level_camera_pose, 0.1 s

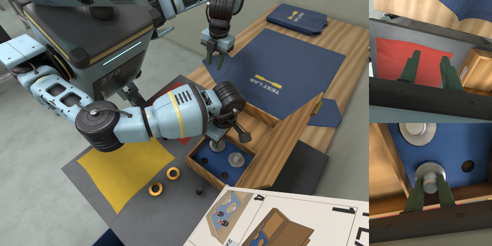R 104 559 320, 1 100 -1, -65 0 -76, 23. L 108 463 612, 0 100 0, 76 0 -65, 36. Base. Camera 1464, -1 81 58, 100 2 0
R526640330501600499435500424023 L527616403500600500576500435036 B500500500

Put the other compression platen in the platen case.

R526641330501600499435500424000
